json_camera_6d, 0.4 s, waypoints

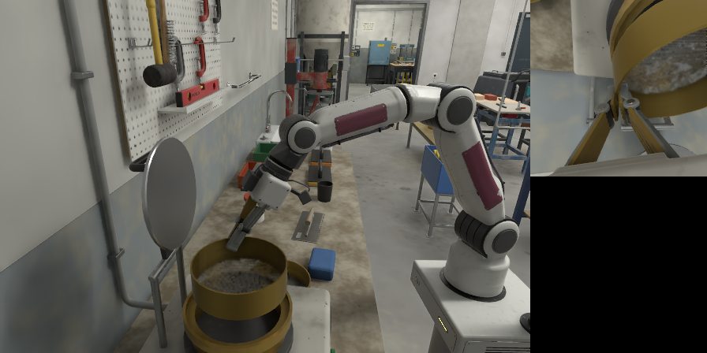R -70 145 776, -51 84 19, 27 36 -89, 2. Camera 1540, 0 -93 -37
{"arm": {"position": [-0.070, 0.145, 0.776], "rotation": [0.821, 0.402, 0.406, 0.266, 0.361, -0.894], "gripper": 0.002}}

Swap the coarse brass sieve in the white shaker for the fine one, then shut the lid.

{"arm": {"position": [-0.075, 0.170, 0.771], "rotation": [0.820, 0.405, 0.403, 0.268, 0.351, -0.897], "gripper": 0.000}}
